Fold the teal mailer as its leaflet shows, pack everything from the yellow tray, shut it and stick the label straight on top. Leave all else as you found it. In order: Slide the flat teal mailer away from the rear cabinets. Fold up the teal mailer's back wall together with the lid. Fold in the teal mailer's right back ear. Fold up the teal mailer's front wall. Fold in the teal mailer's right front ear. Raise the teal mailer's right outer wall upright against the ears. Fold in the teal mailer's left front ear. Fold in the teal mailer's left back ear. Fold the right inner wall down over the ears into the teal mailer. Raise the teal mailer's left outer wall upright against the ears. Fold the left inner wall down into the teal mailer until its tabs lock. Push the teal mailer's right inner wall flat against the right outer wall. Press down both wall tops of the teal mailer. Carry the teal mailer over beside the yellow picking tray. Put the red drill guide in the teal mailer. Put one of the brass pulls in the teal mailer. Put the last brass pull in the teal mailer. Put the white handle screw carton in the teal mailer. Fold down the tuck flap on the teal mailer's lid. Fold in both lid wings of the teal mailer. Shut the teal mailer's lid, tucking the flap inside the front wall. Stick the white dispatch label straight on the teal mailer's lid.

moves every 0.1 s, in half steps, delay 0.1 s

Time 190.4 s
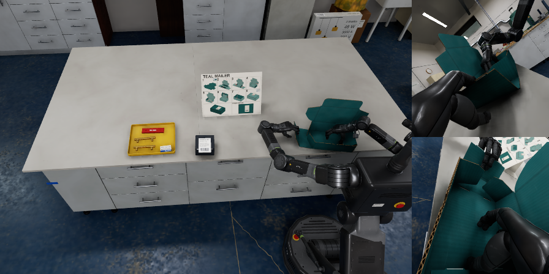C549 R711858555499600500411499545065t515506624i523585626m506585625r490541560l478540555e792830499 L645852561567574507426567493037t515479625i524428626m506425626r490460566l479461560e611828486

Rt500502501m500501501r500500502 L465454506i500500499m500502499
Rr500500502 L451494508i500498500m500497501
Rl500500501 L462534507m500495501
L492566504
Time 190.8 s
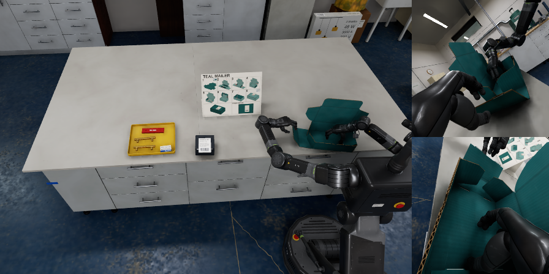C549 R711858555499600500411499545065t514505624i523585625m507586625r490541563l479539557e792830499 L638842562567574507426567493032t515478624i523430625m506432624r490459567l479461560e607823488

L538570499r500501500
L572556497m500498502
Rt501503500 L581548494m501491506
L564536495m501479513
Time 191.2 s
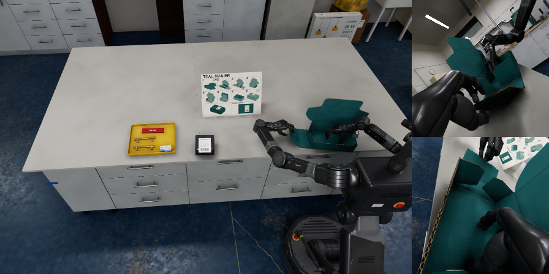C549 R711858555500600501411499545066t513502624i523582625m506584625r490541564l479539558e792830499 L638851562567573509427568492025t515478624i523428625m505448612r490460567l479461560e610825488

Ri501504500r500500501 L518504502m500495502
Lm500499501
Rl500500501 Lt501501501
hold
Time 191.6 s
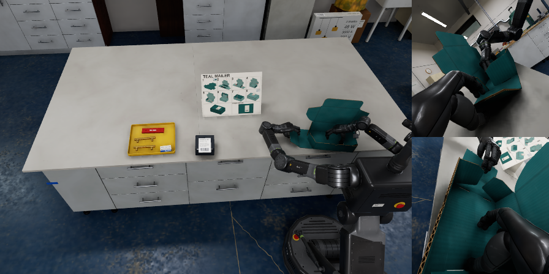C549 R711858555499600501411499545066t514504624i523584625m507586625r490540565l479539558e792830499 L647855561567574507426567493034t514477624i523428625m506428626r490460566l479461560e612830486

Lt501502501r500499499
L499502502
hold
Lt501503500
L499502502t501504500
Lr500501501
Lt500505501
L499498502t500508501i500497500m500497500
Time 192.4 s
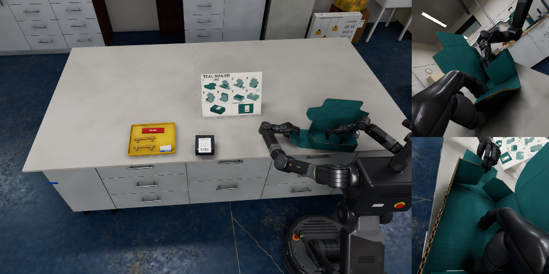C549 R711858555499600501411499545066t514504624i523584625m507585625r490541565l478539559e792830499 L646855561567574507426567493033t515476624i523428625m506428626r490460566l479461560e612830486

L497488501t500513501i500494500m500494500
L493476502t500513500
L491470501t500511500
L493464502t500502500
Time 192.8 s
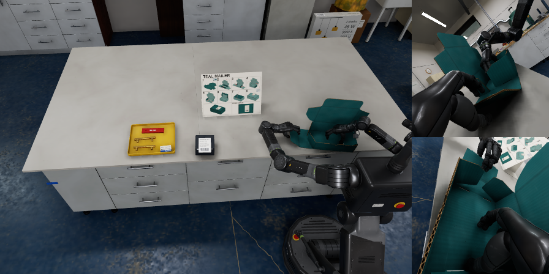C549 R711858555499600501411499545066t514503624i523584625m507585625r490541565l478539559e792830499 L646853561566574507426567493047t515486625i524424625m506423626r490460567l479461560e612829486

L504456501500500494500t500496500
L517450499502500488500t500494500
L535456496502500482500e502514488
L545464495501500475500e509522486
